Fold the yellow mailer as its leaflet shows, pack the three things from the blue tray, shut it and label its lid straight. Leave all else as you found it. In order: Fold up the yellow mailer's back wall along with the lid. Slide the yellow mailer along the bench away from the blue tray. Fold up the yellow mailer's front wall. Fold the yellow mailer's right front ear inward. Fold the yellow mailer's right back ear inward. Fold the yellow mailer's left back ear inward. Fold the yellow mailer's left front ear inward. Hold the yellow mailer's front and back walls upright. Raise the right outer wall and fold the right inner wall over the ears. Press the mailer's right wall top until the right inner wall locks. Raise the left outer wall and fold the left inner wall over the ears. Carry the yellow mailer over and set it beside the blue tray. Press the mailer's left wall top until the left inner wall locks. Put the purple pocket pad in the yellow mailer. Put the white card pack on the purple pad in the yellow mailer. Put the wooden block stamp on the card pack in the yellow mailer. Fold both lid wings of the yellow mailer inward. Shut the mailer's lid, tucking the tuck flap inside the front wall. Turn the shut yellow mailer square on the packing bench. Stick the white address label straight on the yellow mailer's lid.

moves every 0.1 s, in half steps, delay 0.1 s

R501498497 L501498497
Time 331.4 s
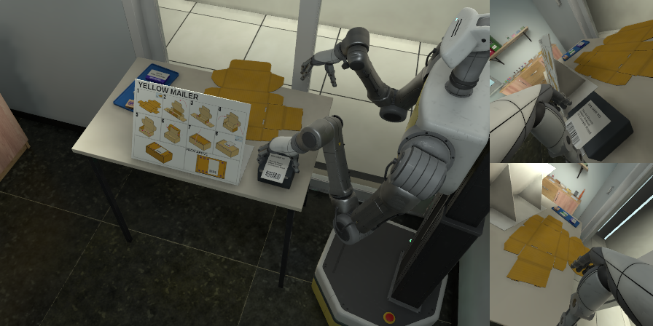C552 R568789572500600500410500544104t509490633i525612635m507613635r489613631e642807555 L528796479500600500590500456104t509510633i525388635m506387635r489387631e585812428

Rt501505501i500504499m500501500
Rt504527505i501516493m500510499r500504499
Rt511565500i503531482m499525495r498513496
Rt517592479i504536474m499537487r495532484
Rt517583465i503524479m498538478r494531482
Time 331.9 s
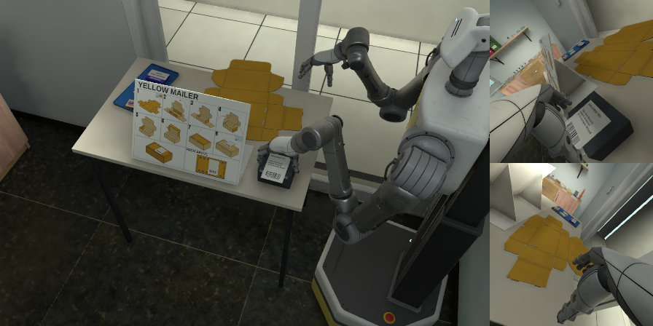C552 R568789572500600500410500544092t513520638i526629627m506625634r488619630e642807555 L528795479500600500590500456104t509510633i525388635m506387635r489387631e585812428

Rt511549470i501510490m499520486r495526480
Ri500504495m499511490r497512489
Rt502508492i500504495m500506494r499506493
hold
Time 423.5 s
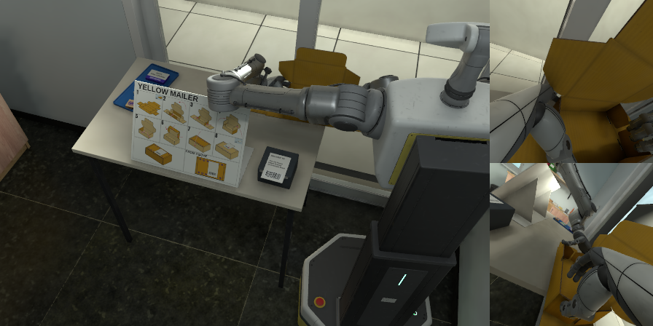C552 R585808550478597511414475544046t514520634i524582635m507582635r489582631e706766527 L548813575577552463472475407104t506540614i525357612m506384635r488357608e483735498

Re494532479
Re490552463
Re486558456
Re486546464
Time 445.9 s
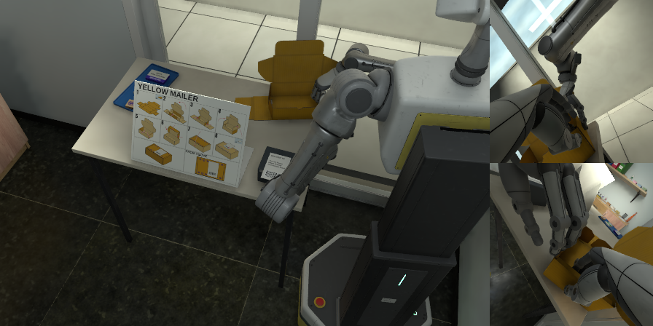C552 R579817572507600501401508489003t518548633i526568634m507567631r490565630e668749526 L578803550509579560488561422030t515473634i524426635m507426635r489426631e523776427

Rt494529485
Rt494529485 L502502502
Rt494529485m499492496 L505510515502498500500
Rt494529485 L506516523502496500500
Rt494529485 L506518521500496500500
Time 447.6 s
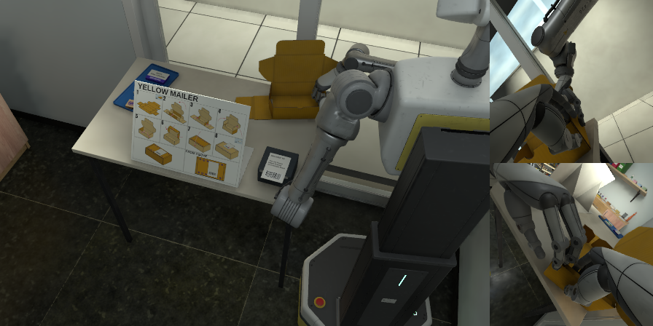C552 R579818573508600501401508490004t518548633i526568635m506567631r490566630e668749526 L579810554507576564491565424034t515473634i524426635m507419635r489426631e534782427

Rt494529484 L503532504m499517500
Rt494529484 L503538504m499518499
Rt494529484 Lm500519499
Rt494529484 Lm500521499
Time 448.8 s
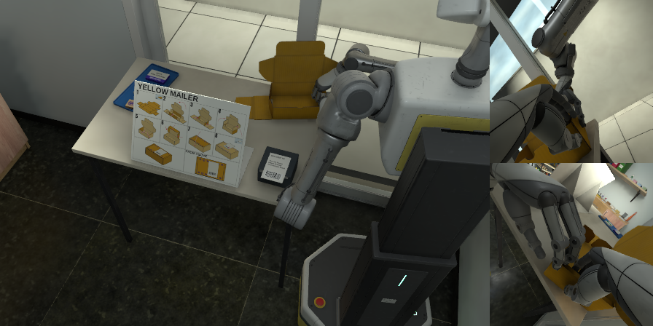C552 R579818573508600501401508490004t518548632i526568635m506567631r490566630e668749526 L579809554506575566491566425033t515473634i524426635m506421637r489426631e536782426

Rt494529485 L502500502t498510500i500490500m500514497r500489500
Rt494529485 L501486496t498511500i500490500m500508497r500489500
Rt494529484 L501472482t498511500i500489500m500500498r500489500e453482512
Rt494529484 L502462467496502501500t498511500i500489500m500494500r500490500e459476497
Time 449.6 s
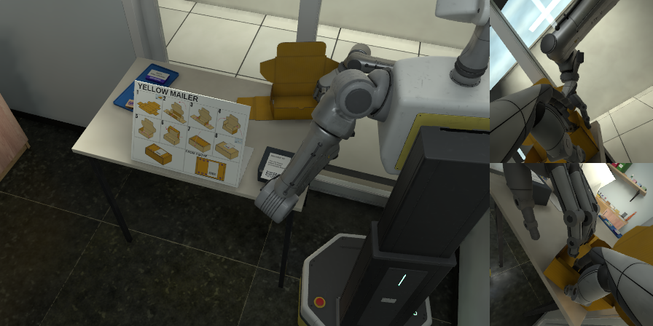C552 R582817571508600502401508491004t518548632i526568635m506567631r490566630e674749527 L577802549507580559488560421076t511497634i525401636m507409637r488401631e521776428

R580500458498514500500t494529485 L471490507480518512500t499510499i500490499m500484498r500490500e398440577
R583502451500514500500t494529484 L467490508478518512500t499510497i498482495m500486497r500489498e401430582
R583502451502514500500t494529485e591542454 L469490507478518514500t499511495i500485493m500488495r500489495e411422584
R585500453500516500500t494529485e585538449 L469488507478518514500t499510494i500489493m500489494r500491495
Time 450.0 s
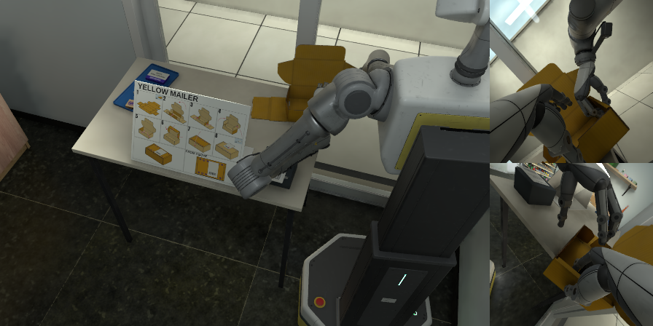C552 R598817563507600501400507502004t518548632i526568635m506567631r490566630e696756523 L571800550507588546473546416104t509511633i525387635m507387635r488387631e500763443

R584500455500516500500t494529485e583530449 L469490507478516514500t499510495i500491494m500490494r500491494
R580502458500514500500t494529485m500492497 L471490507478518514500m500494496r500493496
R569508464500510502500t494529485 L470490505478518514500
R552516475501508506500t494529485 L469488507478518512500t500501499
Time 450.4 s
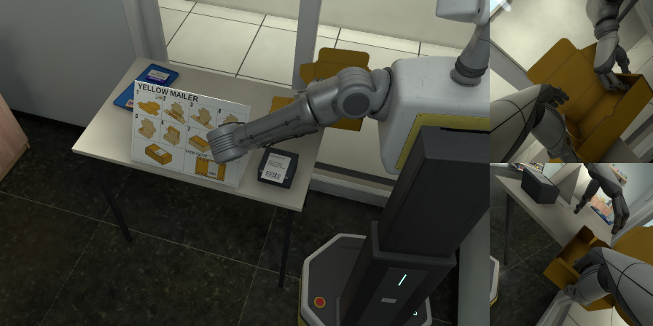C552 R615818553507600500401507513004t518548632i526568635m506567631r490566630e714763512 L564799551503595531457529414104t507523627i525375627m507374628r488375624e485745460

R536526484502504512500t494529485 L469490507478518512500
R527540489505502517500t494529485 L470492505480518512500
R521548492508500521500t494529485 L474494501480520512500
R513552496508500523500t494529484 L477496494482524511500
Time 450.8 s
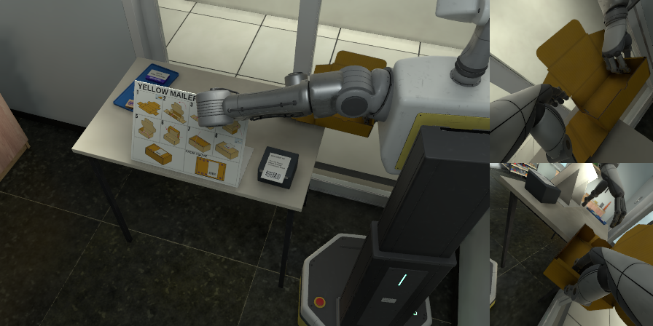C552 R624825549497600503402496517004t518548633i526568635m506567631r490566630e726768499 L556798553496599513442509419104t507524626i525374626m507374627r488373623e477719477

R504552497508500523500t494529484 L480500489485526509500
R498552498508500523500t494529484 L483506483487528506500
R494550501508500525500t494529484 L486510478487532504500
R490550502508500525500t494530484 L488510478489532504500
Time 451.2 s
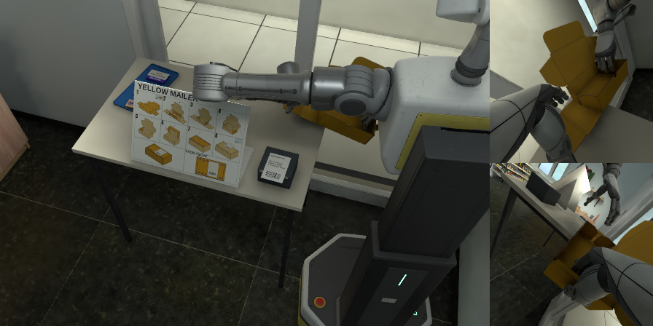C552 R624834549481598508403480516004t518547633i526568634m506567631r490565629e727771494 L552798550492600505429497430104t507524626i525374626m507374627r488373623e476709482

R490546502508500523500t494530484 L488510478489530504500
R490540502507500519500t494530484r500497499 L488512478489530504500
R492530501506500513500t494530484 L488510478489532504500
R496514501503500506500t494530484 L488510478487532504500
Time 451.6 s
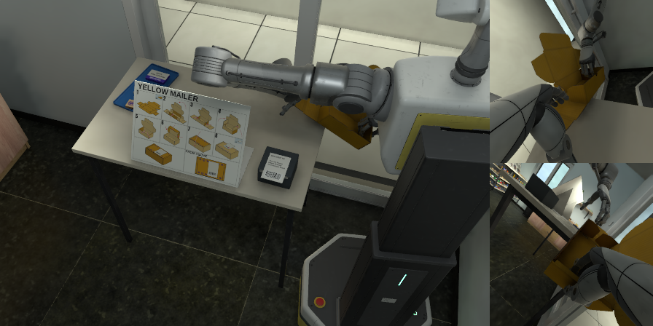C552 R621844550465593514408463515004t518547633i526568634m506567631r490565629e726771495 L549801546489599499415490449104t507524626i525374626m507374627r488373623e477700487

R500502500t494530484 L488512476487532504500
Rt494530484 L488512476489532504500
Rt494530484 L482514479492532503500
Rt494530484 L469518485496532501500
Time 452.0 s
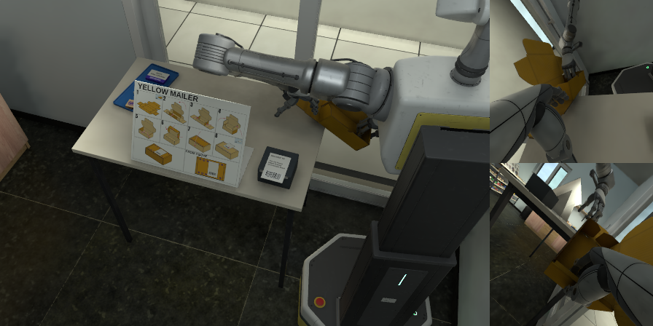C552 R620846551462591515410460514004t518547633i526568634m506567631r490565629e726770497 L546804541485599493405484472104t507524626i525374626m507374627r488373623e479695493

Rt494530484 L456522491502530498500
Rt494530484 L445524499509528494500
Rt494530484 L438526503513528494500
Rt494530484 L436526503513526494500
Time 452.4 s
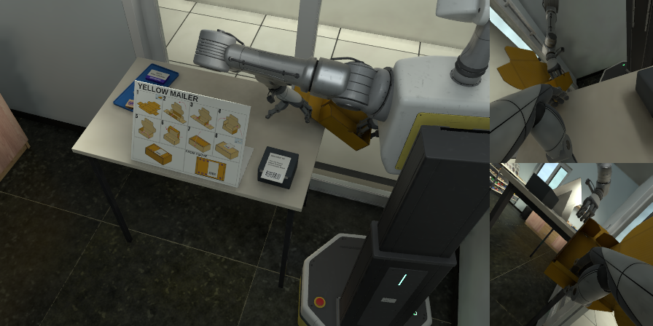C552 R620846551462591515409460514004t518547633i526568634m506567631r490565629e725770497 L536809540486599498401486493104t507524626i525374626m507374627r488373623e479693494

Rt494531484 L438524505513524494500
Rt494531484 L446522505511522494500
Rt494531484 L462516503507516495500
Rt494531484 L484506499504508497500
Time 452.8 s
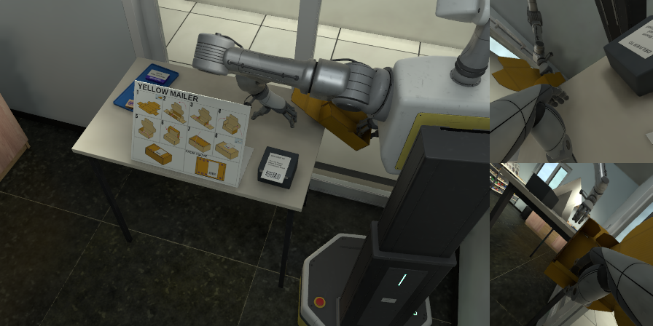C552 R620846551462591515409460514004t518547633i526568634m506567631r490565629e726770497 L523814541492599510401491510104t507524626i525374626m507374627r488373623e478695492

Rt494531484
Rt494531484
Rt494531484 L502498500500500502500
Rt494531484
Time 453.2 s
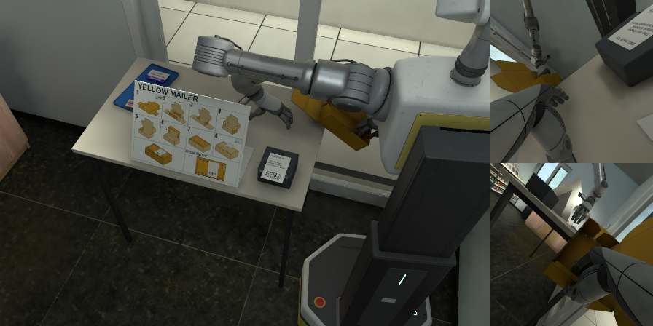C552 R620846551462591515409460514004t518547633i526568634m506567631r490565629e726770497 L521815542494599512401493514104t507524626i525374626m507374627r488373623e478696492

Rt494531484 L502498498
Rt494531484
Rt494531483
Rt494531483 L501498496
Rt494531483
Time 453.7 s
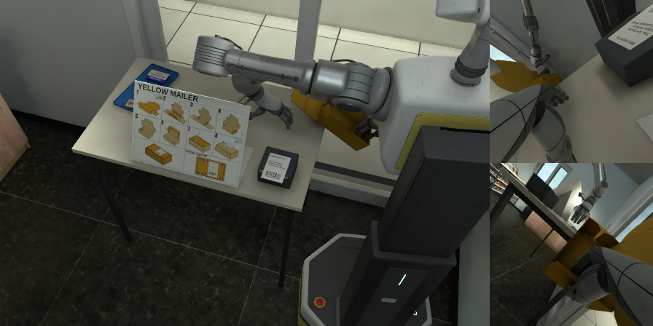C552 R620846551462591515409460514004t518547633i526568634m506567631r490565629e725770497 L521815542494599512401492514104t507524626i525374626m507374627r488373623e478696492

Rt494531483
Rt494531483
Rt494531483
Rt494531483 L502498500t500499500i500502501m500502501r500503501
Rt494531483 L502506514502500500500t501495501i500505503m500505503r500506504
Rt494531483 L506512533504500497500t501492503i500508505m500508505r500509506e508522525
Rt494531483 L513510551t501490505i500510506m500510506r500510506
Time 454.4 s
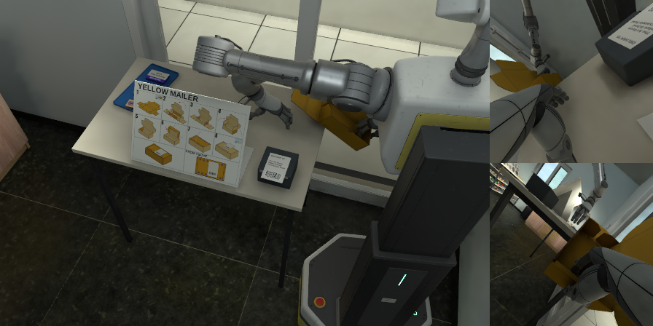C552 R620846551462591515409460514004t518547633i526568634m506567631r490565629e726770497 L521816543494599512401492514104t507522627i525376628m507376628r488376625e478697492

Rt494531483 L521502565t501490506i500511506m500511505r500511504
Rt494531483 L527496574500502500500t501495503i500510504m500505503r500506502
Rt494531483 L530494578500502498500t500501499i500504502m500504501r500504501
Rt494531483 L528492568t500502499i500502500m500503500r500502500
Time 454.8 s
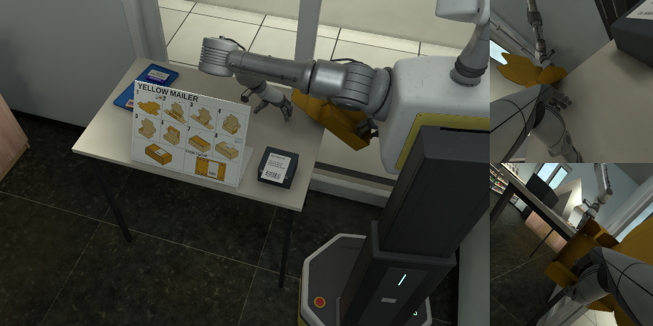C552 R620846551462591515409460514004t518547633i526568634m506567631r490565629e726770497 L526818559496599513401494515104t509511633i525390635m507388635r488389631e483705503

Rt494531483 L529488552500500500500t500498501i500501500r500502500
Rt494531483 L533476527e512496524
Rt494531483 L539462505t501495502e504476513
Rt494531483 L547446492500500502500t500498500i500501500m500501500
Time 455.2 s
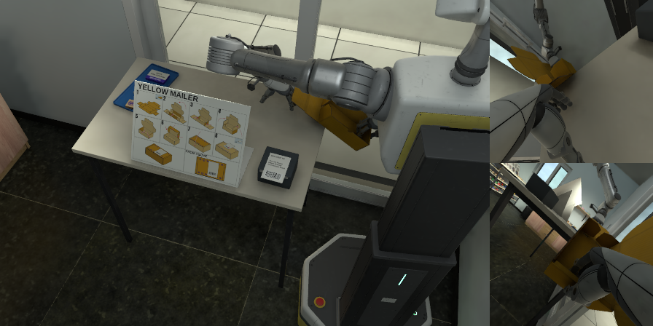C552 R620846551462591515409460514004t518547633i526568634m506567631r490565629e726770497 L531815568496599512401494515104t509511633i524391635m507391635r489391631e485706507

Rt494531483 L556436486500502502500t500493502i500505501m500503501
Rt494531483 L564436485500502502500t500498500i501500500m500500501
Rt494531483 L568442484498502502500m500499500
Rt494532483 L562450485496504501500
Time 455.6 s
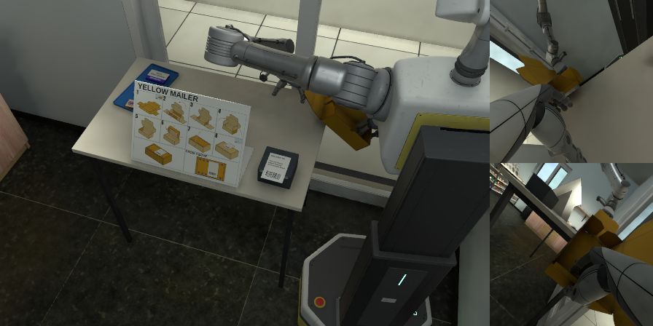C552 R620846551462591515410460514005t518546633i526567634m506566631r490564629e726770497 L542803566495599513401493515096t509505634i525394636m507393636r489391631e485698508

Rt494532483 L553460487i500499500m500498499
Rt494532483 L533476490
Rt494533483 L515490495500502500500
Rt494533483
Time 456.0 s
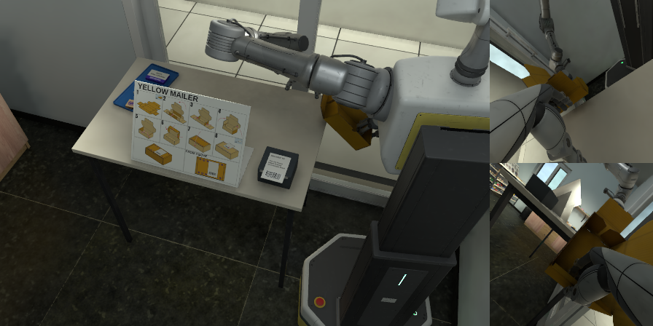C552 R620846551461591515410459514005t518545633i526567634m506567631r490564629e726770497 L553795564494599511402492517098t509506634i525391635m507392635r489391631e485695509

Rt494533483 L502498498500500500500m499498500
Rt494533483 L504498497t500498500i500501500m499500500r500502500
R500500498499500492500t494533483 L515496495500502498500t501495500i500505500m500505500r500505500
R500498500498500486500t494533483 L529494493497504496500t501492500i500508500m500508500r500508500
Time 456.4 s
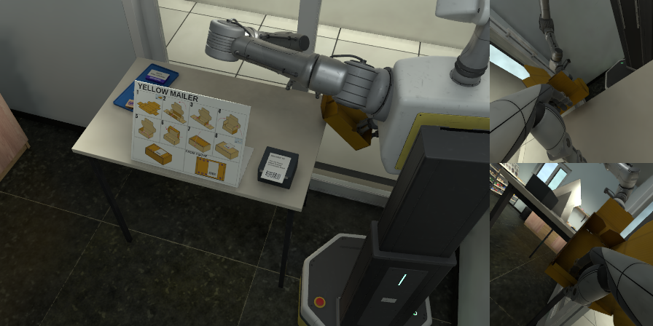C552 R620846551461591515410459514005t518545633i526567634m506566631r490564629e726770497 L553795564494599511402492518098t509506634i525392636m506392636r489391631e486696509

R500498500495500485500t494533483 L537492494495504497500t502491500i500510500m500509500r500510500
R498498500497502484500t494533483 L541492493495504497500t502490500i500510500m500509500r500510500e512506522
R500500500498502488500t494533483 L545496490495504495500t502490500i500510500m500508499r500510500e514508524
Rt494533482m500493498 L547500488497504492500t502489501i500510500m500507500r500511500
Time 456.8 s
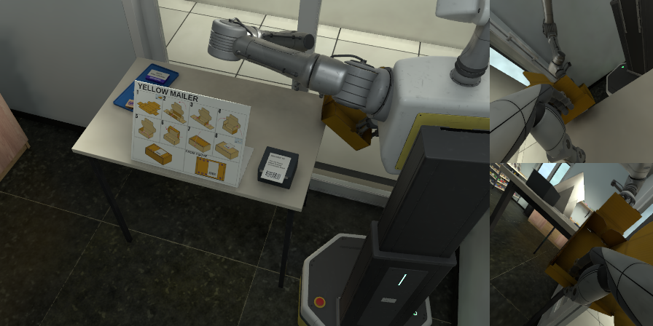C552 R620846550468594513407466516005t518545633i526567634m506567631r490564629e724773494 L560794563497600508402495521073t511495634i525404636m506407636r489403631e487697512

Rt494533482 L549506488496502490500t502489500i500510500r500511500
Rt494533482 L549510488496502489500t501497500i500505500m500505500r500505500
Rt494533483r500498500 L551514487498502488500t500498500i500505500m500503500r500504500
Rt494533482 L553518487498500488500t500501500i500501500m501500500
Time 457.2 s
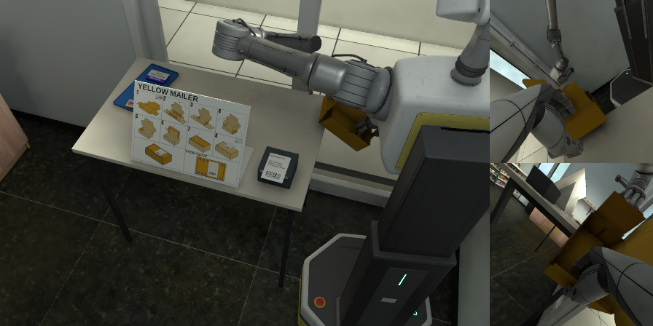C552 R620846551470595513406468516005t518546633i526567634m507566631r490564629e723773493 L570795561504600505403503523051t513483634i525415636m506416635r489415631e490701516

Rt494533482 L553522487498500490500t500493499i499505499m500501499
Rt494533482r500497499 L551526487499500494500t501483497i499509498m500504499r500501500e523532525
Rt494533482 L545526488499500496500t501479496i499511498m500506499e523526525
Rt494533482 L539526491t499504501i501494502m500497502
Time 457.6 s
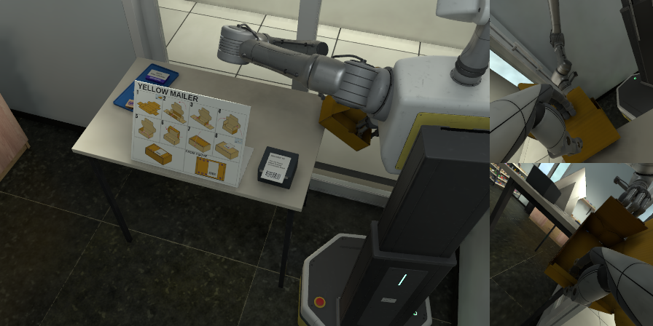C552 R620846551470595513406469516005t518545633i526567634m506566631r490564629e723774493 L581800558511599503403510523038t514476633i524424634m506421634r489417631e493707520

Rt494533482 L525520494503500506500i501487503
Rt494533482 L511512494505500515500i501485503m500493502
Rt494533482 L505506495506500523500i500492500
Rt494533482 L507506495507498529500i500500499
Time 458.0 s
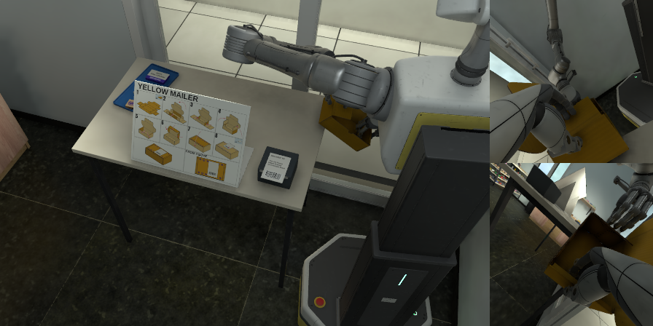C552 R620847551471595513406469516005t518545633i526567634m506566631r490564629e723774493 L587804557507600505403506523045t514479634i525417636m506419635r489418631e497710524

Rt494533482 L507508495508498533500i500503499
Rt494533482 L506508497508498535500
Rt494533482 L505510495508498533500i500502500
Rt494533482 L506508497509498531500
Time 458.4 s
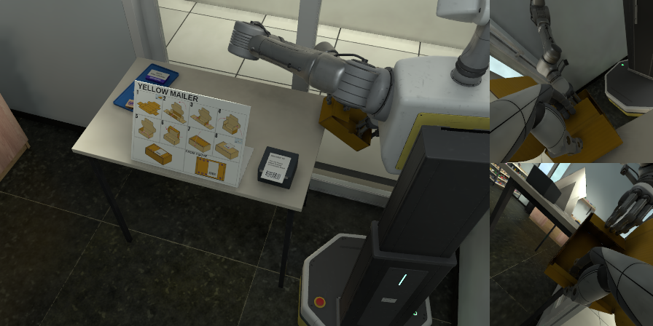C552 R620846551471595513406469516005t518545633i526567634m507566631r490564629e723774493 L587806557483598509404482522047t514480634i525417635m506417636r489418631e502710529

Rt494533482 L504508497507500527500
Rt494533482 L502506498506500521500
Rt494533482 L502502498504500513500m501500500
Rt494533482 L500500498
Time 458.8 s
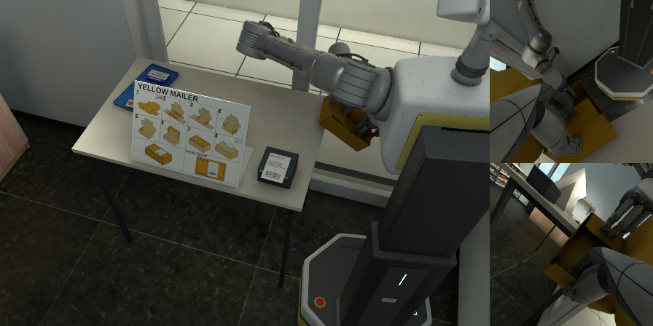C552 R620846551470595513406469516005t518545633i526567634m507566631r490564629e723774493 L587808557465592514410462520046t513480634i525418635m506417636r489418631e507714534

Rt494533482
Rt493533482 Lm500501499
Rt493533482 Lt500499500m500502500r500501500
Rt493533482 L498502498501500508500t501495500i500504500m499505500r500505500
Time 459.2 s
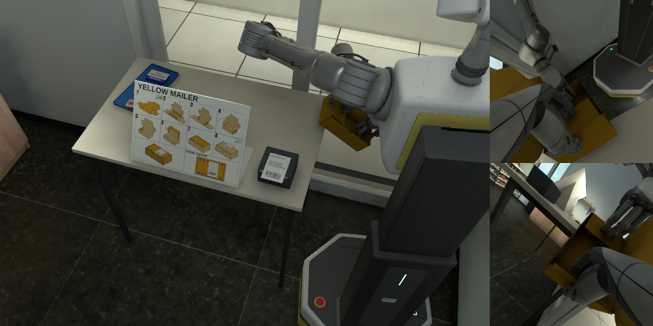C552 R620846551470595513406469516005t518545633i526567634m507566631r490564629e723774493 L587808557463591515410460519046t513480634i525418635m507417635r489418631e508714534

R498498500500500502500t493533482 L496504499503500516500
R500498500501498506500t493533482 L494504499503500520500t501495500i500504500m500505500r500505500
R500498498501498508500t493533482 L492504501504500522500t500501500i500504500m500505500r500505500e533500525
R500498498502498510500t493533482 L492506501504500522500i500504501m500506500r500505500
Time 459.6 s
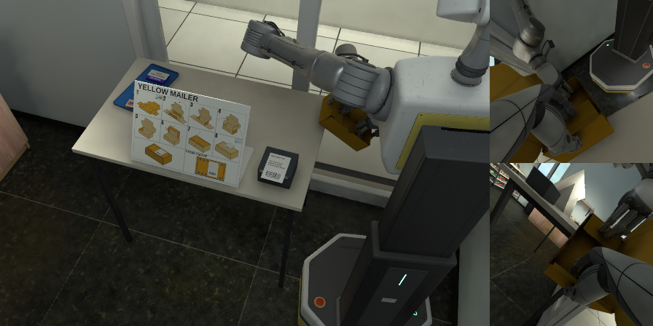C552 R620846551468594513407466516005t518546633i526567634m507566631r490564629e724773494 L586808557454587516414452519039t514476634i525422635m506420636r489423631e511715536

R504500497504500511500t493533482 L492508499504500522500i500504500r500505500
R504500499504500511500t493532482 L488508500503500520500t501493499i500502499m500502499r500502500
R504500497502500510500t493532483r500497499e505478530 L484510501502500514500t501491499i500502499m500502499
R502500500501500506500t493532483e499494508 L484512503504500510500t500493499m500501499
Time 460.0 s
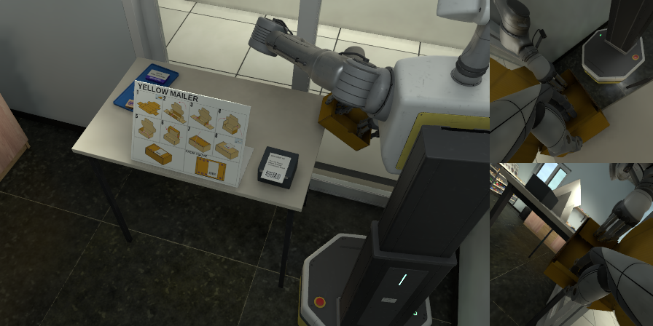C552 R620846551460590516411458514004t518547633i526567634m507566631r490565630e726769498 L584810558442579518423439517036t514476634i525426635m506423636r489429631e517716541

R502500498501498504500t493531483 L484512503503500508500t500495499i500503500m500502499r500501500
Rt493531483r500497499 L486510502501500506500t500497500m500502500r500502500
Rt493531483 L488510500501500504500t500497500i499503500m500502500r500501500
R500498498500500500500t493531483 Lt500498500i499503500m500502500r500501500
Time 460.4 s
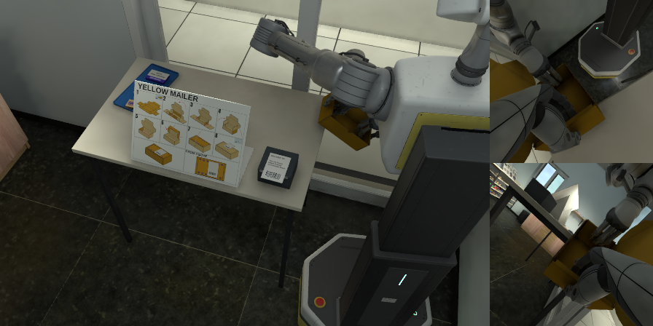C552 R620846551456588516412454513004t518547633i526568634m507567631r490565630e726769498 L580812559437575520427434516025t516468633i525427635m506425635r489429631e518717541

Rt493531483 Lt500498500i500504500m500502500
Rt493531483 Lt500498500m500502500
Rt493531483 Lt500498500i500504499m500502500r500501500
Rt493531483 Lt500497499i500505499m500503500
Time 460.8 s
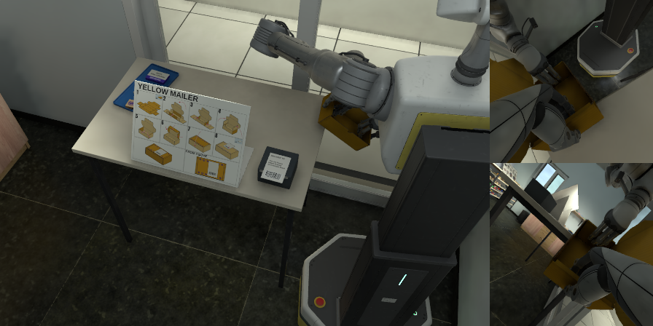C552 R620846551456588516412454513004t518547633i526568634m507567631r490565630e726769498 L580813559436575520427434516022t516466633i525428635m506427635r489430631e518718541

Rt493531483 Lt500496499i499506499
R504492497500500498500t493531483e503496506 L500496500500500498500t500495499m500503500r500501500
R508480499499500494500t493531483e512488508 L498490500499500494500t500493498i499507498m500503499
R512466498498498490500t493531483e518490501 L498482498496500490500t500492498i500508498m500504499r500502500
